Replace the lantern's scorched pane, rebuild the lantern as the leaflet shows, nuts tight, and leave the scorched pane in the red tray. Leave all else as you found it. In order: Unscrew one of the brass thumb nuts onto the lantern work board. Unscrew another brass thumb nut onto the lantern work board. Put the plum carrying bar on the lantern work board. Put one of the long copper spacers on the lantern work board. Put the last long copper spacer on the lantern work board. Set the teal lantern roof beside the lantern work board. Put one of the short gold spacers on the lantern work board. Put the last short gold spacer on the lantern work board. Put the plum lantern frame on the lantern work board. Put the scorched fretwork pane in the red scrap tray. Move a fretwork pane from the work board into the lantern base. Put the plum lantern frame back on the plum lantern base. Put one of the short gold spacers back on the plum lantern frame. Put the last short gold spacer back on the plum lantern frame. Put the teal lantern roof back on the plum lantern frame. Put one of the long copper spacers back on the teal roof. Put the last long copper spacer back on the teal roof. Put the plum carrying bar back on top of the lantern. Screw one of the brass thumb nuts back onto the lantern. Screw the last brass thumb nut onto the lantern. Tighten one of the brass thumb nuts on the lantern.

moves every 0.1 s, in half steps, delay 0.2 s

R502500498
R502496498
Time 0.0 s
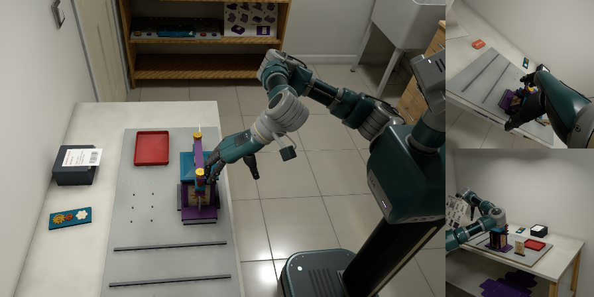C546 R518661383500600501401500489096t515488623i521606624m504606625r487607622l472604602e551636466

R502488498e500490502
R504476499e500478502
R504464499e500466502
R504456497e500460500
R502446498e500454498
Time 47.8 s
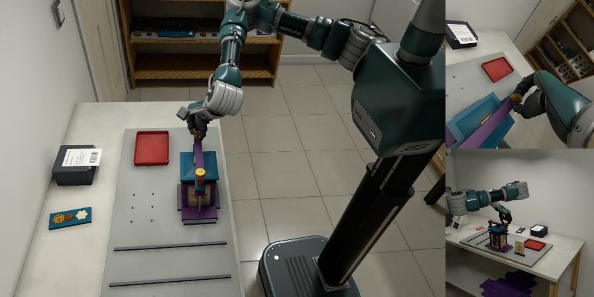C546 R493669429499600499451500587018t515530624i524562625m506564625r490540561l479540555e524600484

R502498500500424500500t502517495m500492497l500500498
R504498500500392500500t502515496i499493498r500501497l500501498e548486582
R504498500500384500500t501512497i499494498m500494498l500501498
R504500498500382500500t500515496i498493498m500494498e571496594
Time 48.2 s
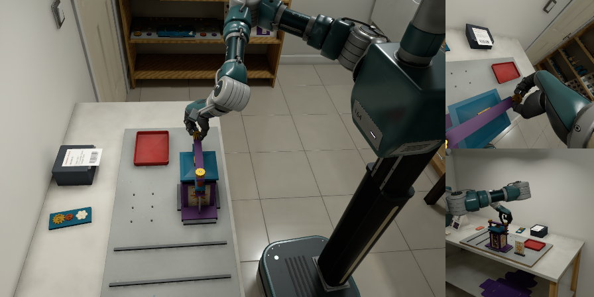C546 R493669429499600499419500558018t516530624i524563625m506563625r490541558l479540553e528598493

R504500498500382502500t499516495i498492497m500493497r499501499l500501499
R506500497500388502500t499518494i498491497m500492497
R506500499500396500500r499501499e564498558
R504500500500406500500r500502499e546484536
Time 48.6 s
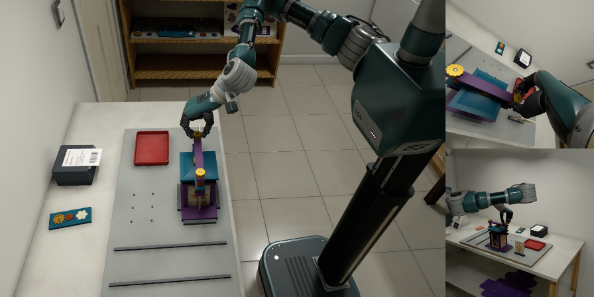C546 R493669429499600500402499482017t516531624i523563625m506563625r490542556l478542551e542599510

R504500498500418500500i499490497
R504502498500428500500
R504500500498434498500
R504500500498434498500e502516504
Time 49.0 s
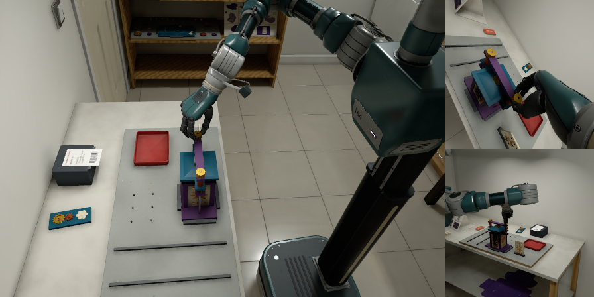C546 R493669429498600500428499430017t515531624i524563625m506563625r490543556l478542551e548596515

R502500498500434500500e496536502
R504500498500432500500
R504500498500428500500
R504500498500416500500
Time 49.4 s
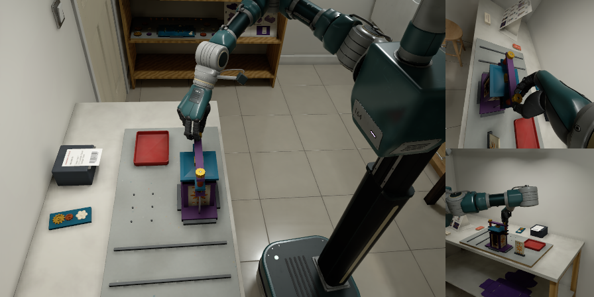C546 R493669430499600500466499406017t515531624i524563625m506564625r490543556l478542551e548600515

R504500498500404500500
R502500498500392500500e442518445
R502500498500386500500
R502498498500382500500e434506420
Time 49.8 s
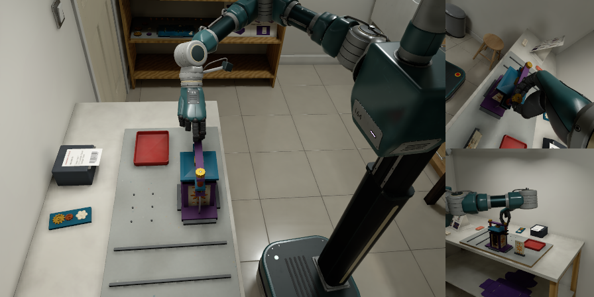C546 R493669430499600499529500404017t515531624i524563625m506563625r490543556l478542551e539605508

R502498498502382500500
R502498498502382502500e441500409
R502498498502382502500
R502498498502382502500e460494419
